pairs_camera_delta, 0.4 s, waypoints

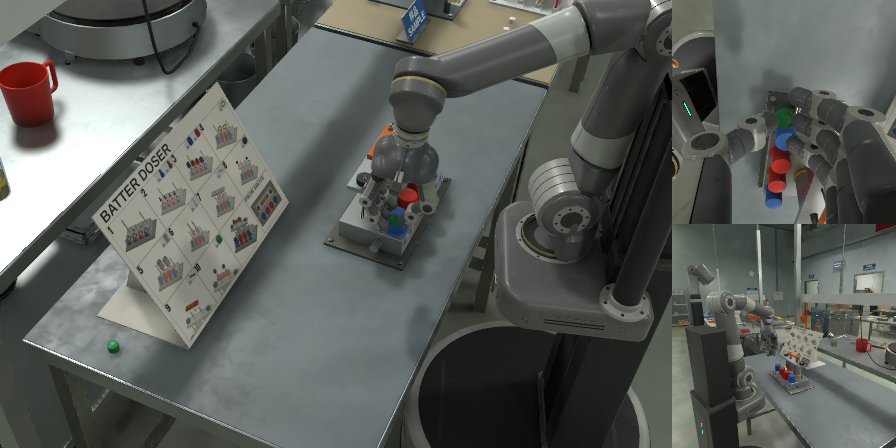R 108 -19 1529, -9 71 70, -95 -28 16, 14, tips 0 -19 175, 30 13 177, 0 19 179, -30 14 177. Base. Camera 2017, 3 -72 -69

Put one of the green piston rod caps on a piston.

position x=-22 y=-115 z=+26 rotation rx=+0.3 ry=+0.3 rz=-0.2 grip=-14 thumb thumb_x=+0 thumb_y=+4 thumb_z=-1 index index_x=+0 index_y=+0 index_z=+0 middle middle_x=+0 middle_y=-5 middle_z=-1 ring ring_x=+0 ring_y=+0 ring_z=+0
